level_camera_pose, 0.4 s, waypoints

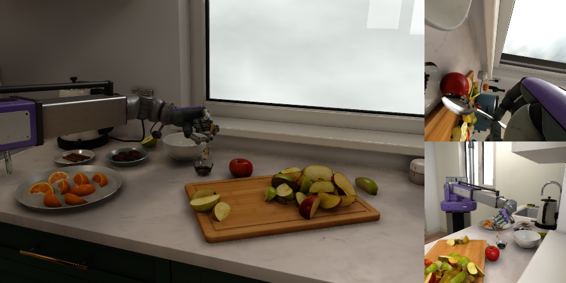R -4 348 1045, 53 47 -70, 85 -23 48, 0, tips 17 38 104, 19 54 103, 7 32 70, -7 28 64, -17 31 57. Camera 470, 0 32 95, 100 0 0
R499587511553547430585477548000t500500500i500500500m500500500r500500500l500500500

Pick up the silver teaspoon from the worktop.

R500587512556545430583479552000t501506497i501495497r500500499l501500501
